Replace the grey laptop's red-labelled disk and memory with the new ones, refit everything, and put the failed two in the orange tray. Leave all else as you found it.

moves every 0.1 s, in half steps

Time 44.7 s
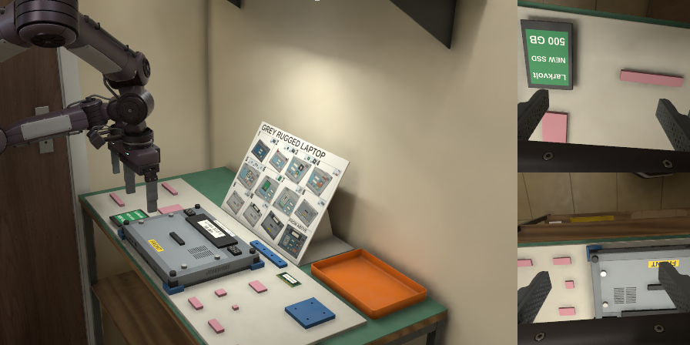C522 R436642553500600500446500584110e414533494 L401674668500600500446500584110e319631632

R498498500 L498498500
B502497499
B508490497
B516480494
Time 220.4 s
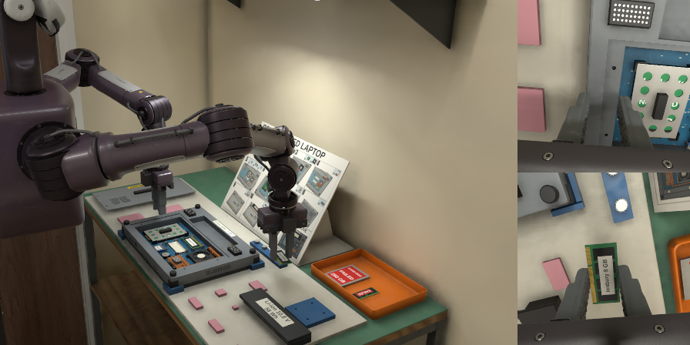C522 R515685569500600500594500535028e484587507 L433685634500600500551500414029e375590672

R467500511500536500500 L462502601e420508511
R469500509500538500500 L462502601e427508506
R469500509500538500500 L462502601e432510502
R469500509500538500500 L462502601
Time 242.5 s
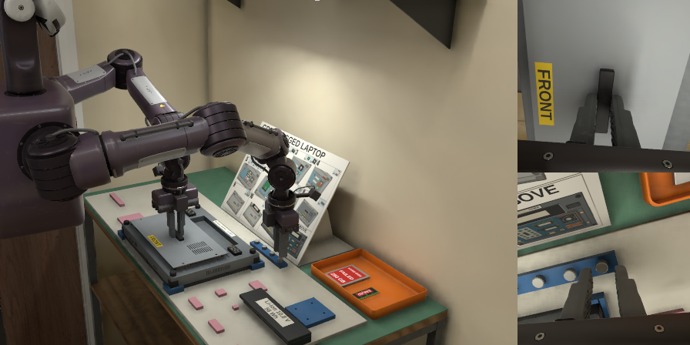C522 R516691586500600500536500407022e480590526 L449686600500600500586500551013e409587655

R498500499
R497510500 L500502500501500498500
R497522500 L500506500504500498500
R498524499e501530508 L500508500505500496500
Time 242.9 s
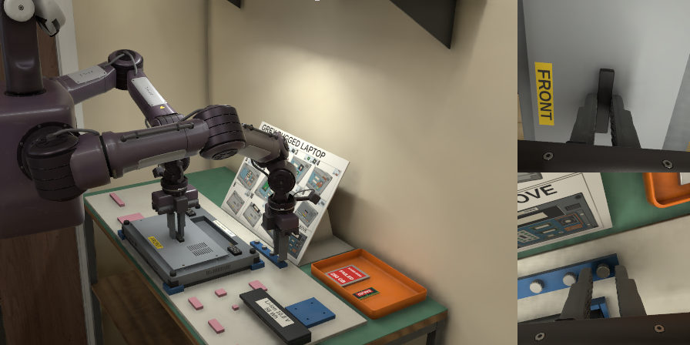C522 R516694586500600500536500407022e479592527 L449687600501600502586498551013e410588654

R498520499e499534509 L500506500
R498510499e500518507 L498504496
R497502498 L497500493
L496500495
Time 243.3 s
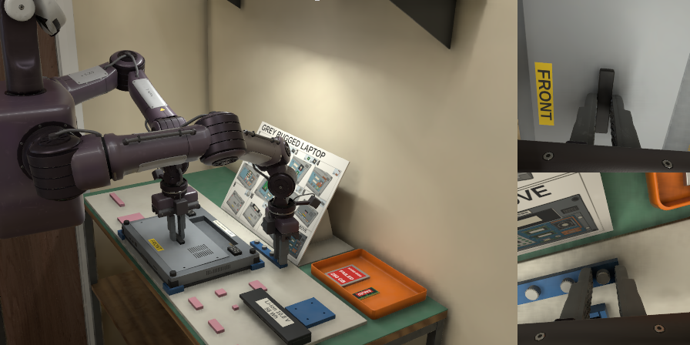C522 R516697586500600500536500407022e480595527 L449688600502600503586497551013e411588654

L497504498497500500500
L497504498496500502500
L497504498498500503500
L498502499
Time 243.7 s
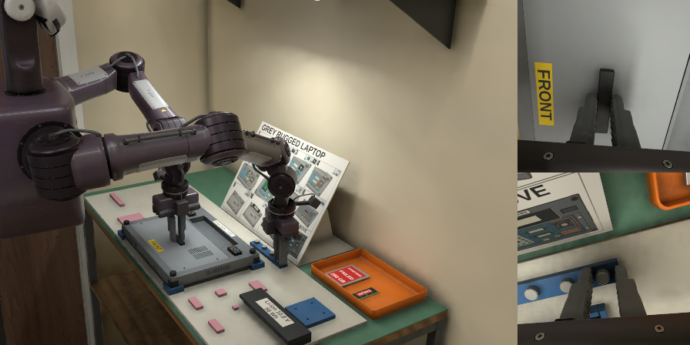C522 R516697586500600500536500407022e480595527 L449689600500600501586500551013e410589654

L497502500
R497498498500500500477
hold
hold
hold
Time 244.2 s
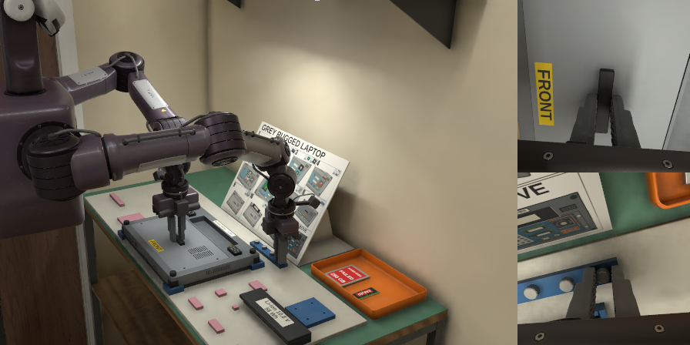C522 R516697586500600500536500407012e480595527 L449689600500600501586500551013e410589654

hold
hold
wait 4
R497498500
hold
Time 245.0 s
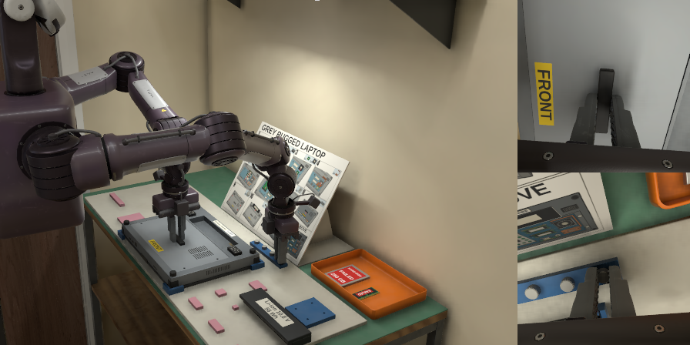C522 R516696586500600500536500407010e480595527 L449689600500600501586500551013e410589654

hold
hold
L497504500500500500517
hold
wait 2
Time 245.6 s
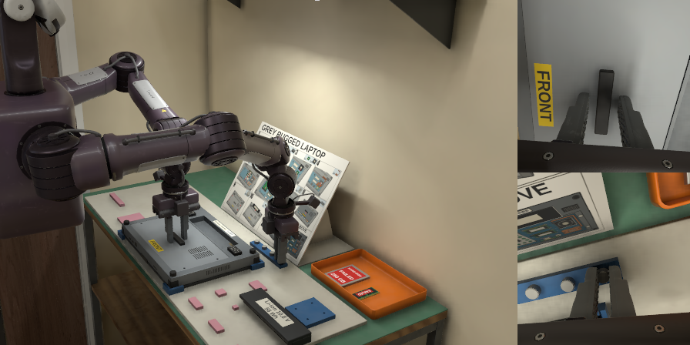C522 R516697586500600500536500407010e480595527 L449690600500600500586500551030e410589654

hold
hold
R498486499
R498462499
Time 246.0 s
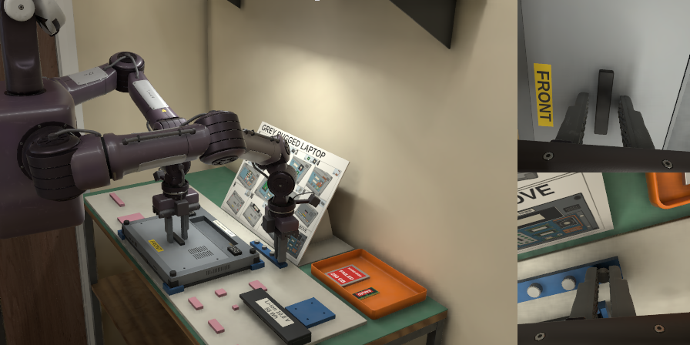C522 R516695586500600500536500407010e480595527 L449690600500600500586500551030e410589654

R495444496 L498492499
R491440491 L500474500
R482452484500498500500 L513468502500498500493
R468472469500496500500 L531476505500496500500
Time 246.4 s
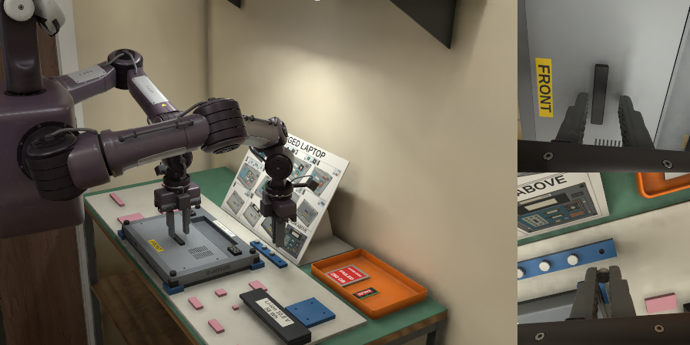C522 R513683584501600500537500407010e480587522 L451685601500600500585500552030e410587654

R451490452500494500500 L553488509500492500500
R437498437499492502500 L575496512500488500500e528498471
R427500430499490502500 L588498514500488500500
R421502428500488500500 L594496516501488498500
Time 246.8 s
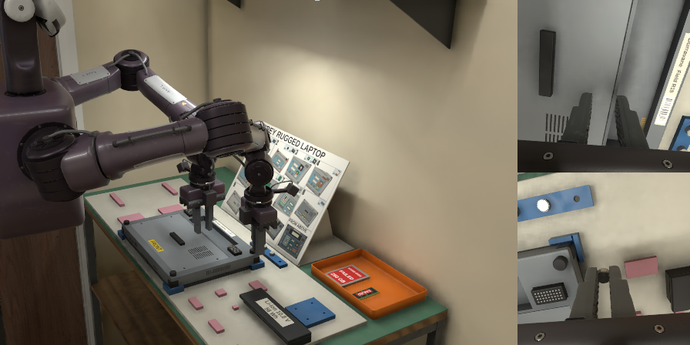C522 R500683570501600500543500410010e483584506 L468684604499600500581500559023e415587649

R420502437500482500500e501488434 L592498517501486498500
R417502445499476502500e497486453 L593498518501486498500
R422500461499472502500 L592498520501486498500
R430502477499468502500 L589500520500486500500
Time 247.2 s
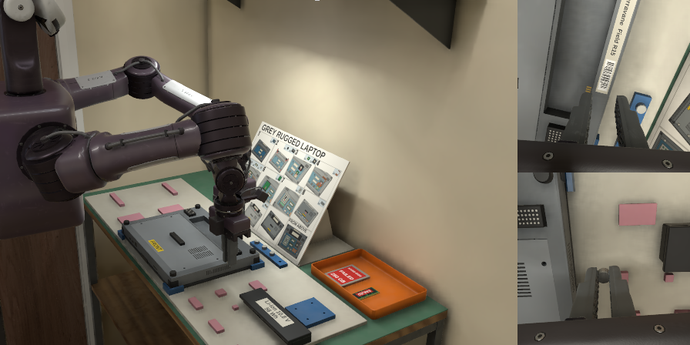C522 R485684560501600500557500418010e483581494 L487684607499600501575500566023e424589637

R439500493499466502500 L579504517498488499500
R449500503500466500500 L559512513500492497500
R453500510500464500500 L537522510501494498500
R453500513500464500500 L516532504
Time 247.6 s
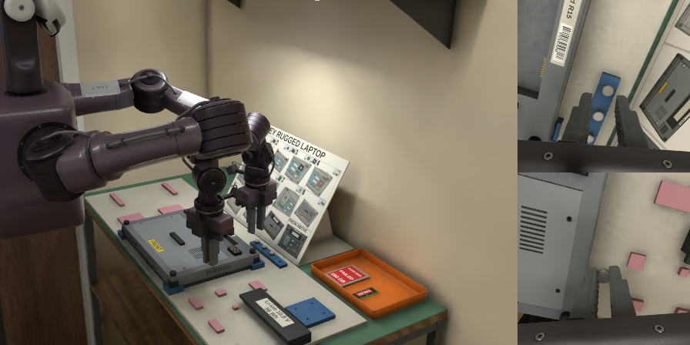C522 R472684561500600500579500438010e482580495 L501688610499600500570501572023e431595624

R453498513500464500500 L503528502
R453498510500466500500 L498514503
R455498512500466500500
R456500510500466500500
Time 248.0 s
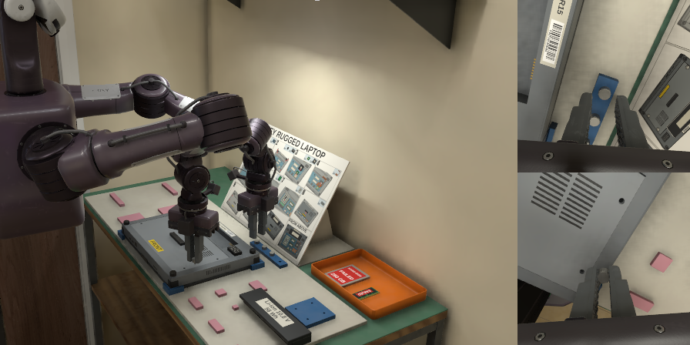C522 R464684563500600500591500458010e482579500 L502691610499600500570500572023e432598622

R460500508500470500500
R470500508500476500500
R479500505500484500500e496496519
Re496494512 L496500499
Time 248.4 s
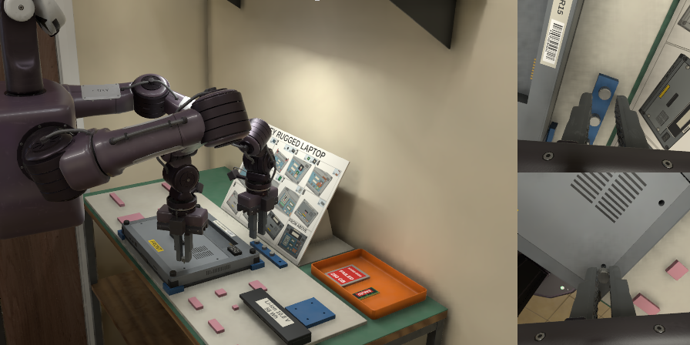C522 R457684564500600500597500476010e482579505 L502691610499600500570500572023e432598622

R497498500
hold
hold
hold
hold
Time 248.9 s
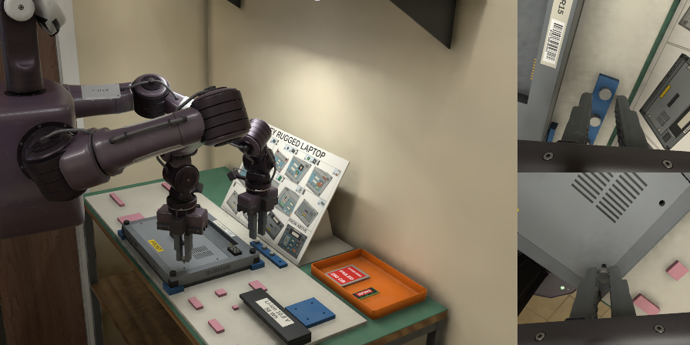C522 R457684564500600500597500476010e482578505 L502691610499600500570500572023e432598622

R498498503 L494498501
hold
hold
hold
